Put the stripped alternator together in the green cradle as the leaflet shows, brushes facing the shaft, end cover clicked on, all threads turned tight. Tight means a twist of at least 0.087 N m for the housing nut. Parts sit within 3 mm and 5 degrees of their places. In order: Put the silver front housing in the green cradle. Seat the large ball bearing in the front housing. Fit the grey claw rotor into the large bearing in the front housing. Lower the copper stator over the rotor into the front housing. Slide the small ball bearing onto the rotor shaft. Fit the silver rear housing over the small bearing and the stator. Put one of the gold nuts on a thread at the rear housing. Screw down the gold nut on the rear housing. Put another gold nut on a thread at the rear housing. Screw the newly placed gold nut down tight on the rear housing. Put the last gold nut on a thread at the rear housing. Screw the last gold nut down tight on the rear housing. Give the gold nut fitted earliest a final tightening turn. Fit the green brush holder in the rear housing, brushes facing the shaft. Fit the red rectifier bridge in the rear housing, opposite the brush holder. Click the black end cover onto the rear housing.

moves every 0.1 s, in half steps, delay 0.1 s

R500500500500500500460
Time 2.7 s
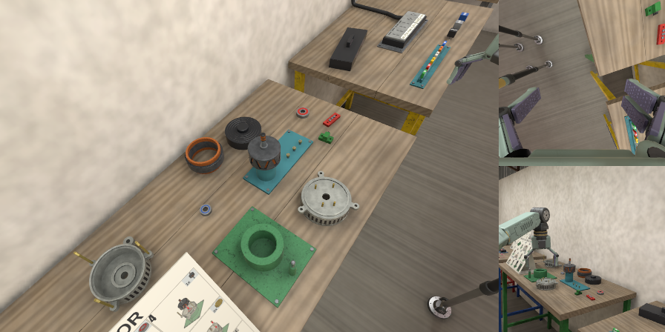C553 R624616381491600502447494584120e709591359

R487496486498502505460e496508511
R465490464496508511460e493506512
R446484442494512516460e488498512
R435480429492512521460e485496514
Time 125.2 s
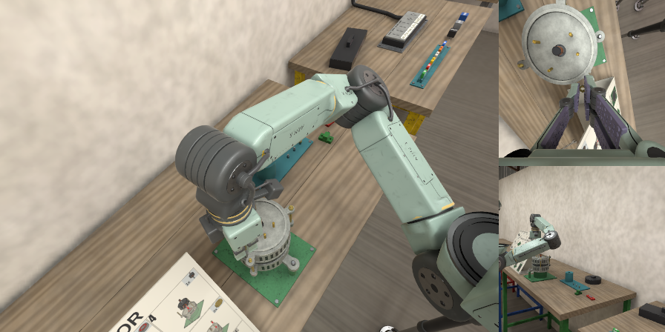C553 R486623298500600500556500417007e545593361

R492516479
R497506492498496501500
hold
R500500500500500500500
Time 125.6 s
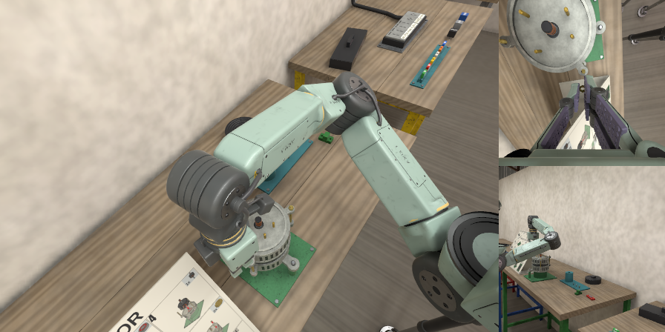C553 R484625293500600500564500423007e539595359

R502500503
R513506510
R525512516
R525514516
R516514511
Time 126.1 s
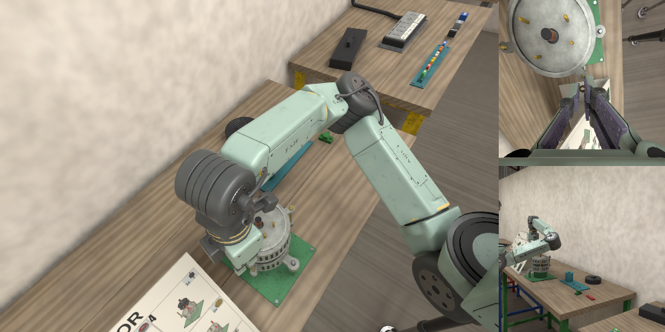C553 R487626295500600500564500423007e541596361

R506512505
R502512503502500499500
R501512502
R500510500500508500500
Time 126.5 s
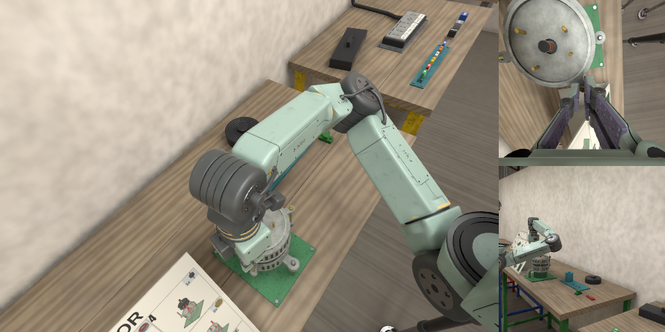C553 R489629297500600500564500423007e543598362

R500506500500546500500
R500504500500588500500
R502504499500612500500e540440487
R502504499500618500500e528460491
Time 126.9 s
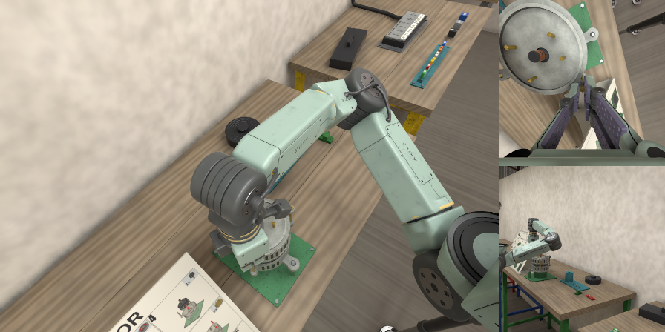C553 R489630297500600500537500407007e546594362

R502504499500618500500e510488497
R502504499500616500500e503498500
R502504499500618500500e503498500
R502504499500616500500e500504503
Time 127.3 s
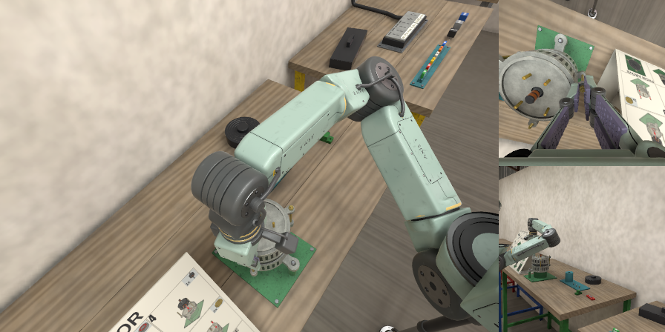C553 R489630297500600500455500410007e550589361

R502504499500616500500e498504501
R500504497500610500500e504496499
R502504499500570500500
R502504499500530500500
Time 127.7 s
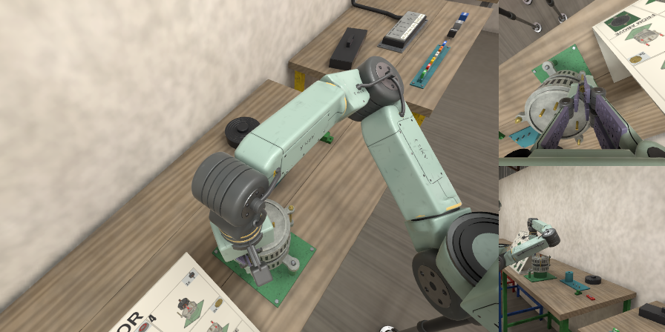C553 R489630297500600500404500471007e550588360

hold
hold
R502504499500500500505
R500502500500492500509
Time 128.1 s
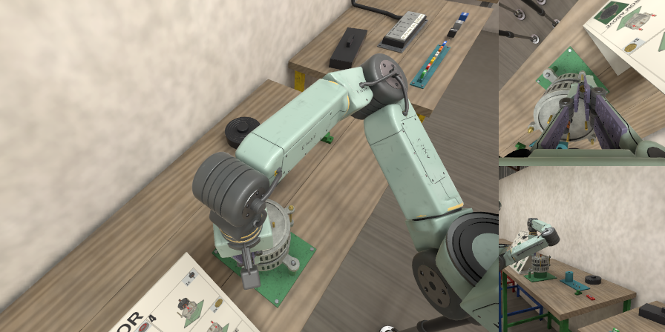C553 R489630297500600500401500484007e551587360

R500498500500452500500
R499492498500410500500
R497492500499390498500
R498496501502386499500e474532505
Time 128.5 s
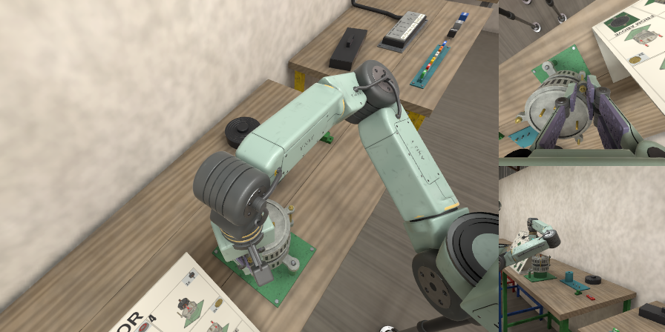C553 R489630296499600500412499453016e548593362

R498500501502382499500e493506500
R500500500502382499500e500498500
R500504500500382500500e498506501
R500508500500384500500e498506501
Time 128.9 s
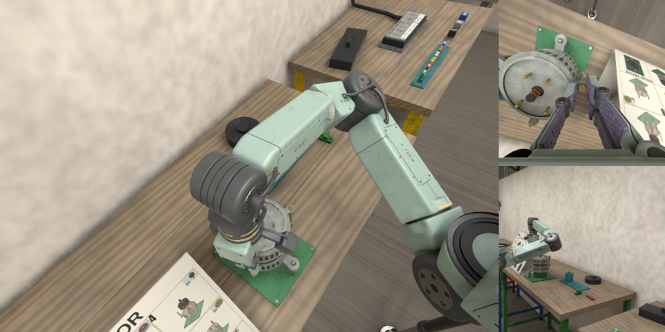C553 R489629297500600500475500403016e544597362

R500508500500386500500e492516503
R499508498500394500484e480532503
R496508501500430500500e482530503
R497506502500480500500
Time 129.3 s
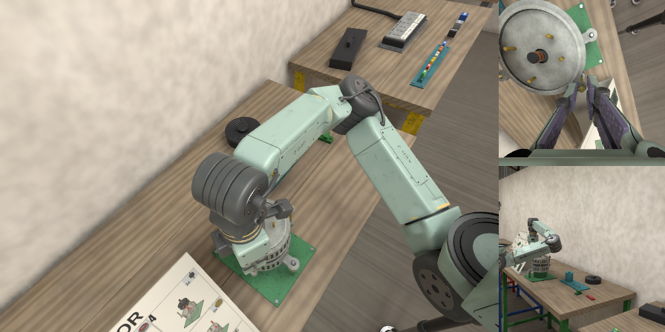C553 R489630296500600500553500415016e542600363

R501500502500542500500
R500500500500588500500
R500500500500610500500
R502500499500618500500e543434488
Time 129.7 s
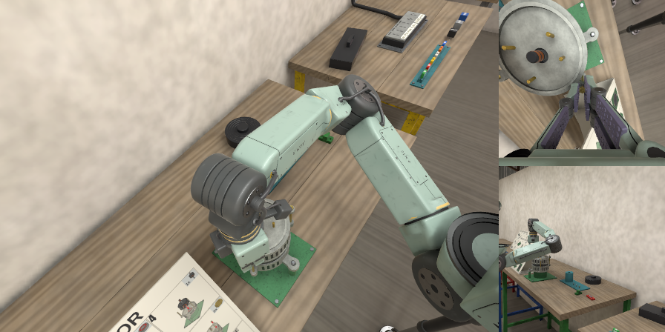C553 R489631297500600500537500407007e544598362

R502500499500618500500e533452490
R502500499500616500500e516478495
R502500499498616501500e504496499
R502500499498616501500e501502502
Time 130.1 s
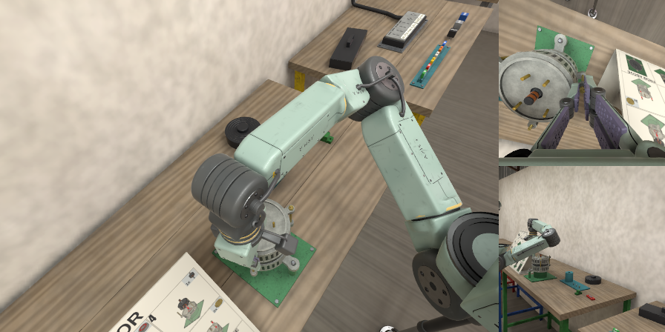C553 R489631297500600501455501411006e550588360

R502500499498616501500e500506503
R500500497498610501510e503498500
R500500497500570500500
R499498498498522501500
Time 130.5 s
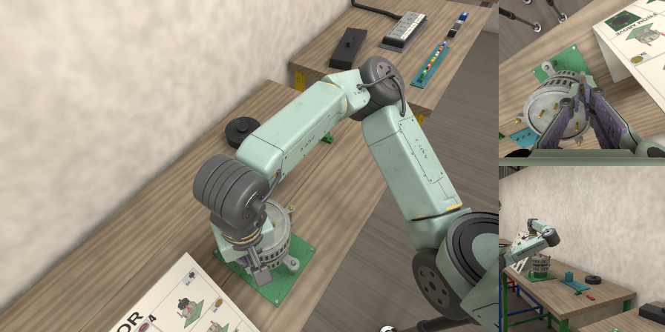C553 R489631297500600501404500471007e550588360

R497494500498460501500
R498490501500412500500
R498490501500386500500
R498496501500384500500e472536503
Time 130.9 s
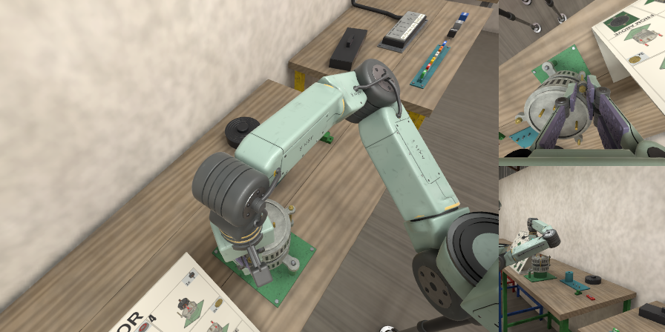C553 R489630296500600500411500454016e548592361

R498500501502386499500e486518501
R500502500502384499500e494506499
R499504498500384500500e500500500
R500508500500386500500e500506503
